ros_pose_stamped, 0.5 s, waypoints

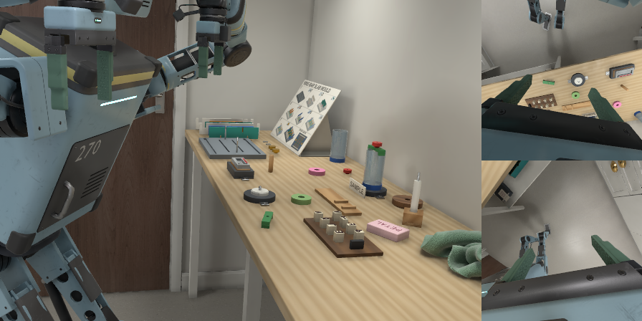R 307 -396 360, 0 0 -100, 0 -100 0, 110. L 314 188 361, 0 0 -100, 0 100 0, 110. Base. Camera 704 -1057 461, -23 94 -24, 97 25 5
right_pose: {position: {x: 0.3072, y: -0.3956, z: 0.3598}, orientation: {x: 1.000, y: 0.000, z: 0.002, w: 0.001}}
right_gripper: {position: 0.1100}
left_pose: {position: {x: 0.3139, y: 0.1884, z: 0.3614}, orientation: {x: 0.000, y: 1.000, z: -0.002, w: 0.002}}
left_gripper: {position: 0.1100}
base: {forward: 0.0000, left: 0.0000, turn_left: 0.000}

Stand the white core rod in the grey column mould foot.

right_pose: {position: {x: 0.3075, y: -0.3963, z: 0.3596}, orientation: {x: 1.000, y: 0.000, z: 0.002, w: 0.001}}
left_pose: {position: {x: 0.3142, y: 0.1878, z: 0.3615}, orientation: {x: 0.000, y: 1.000, z: -0.002, w: 0.002}}
base: {forward: 0.1163, left: 0.0480, turn_left: -0.125}
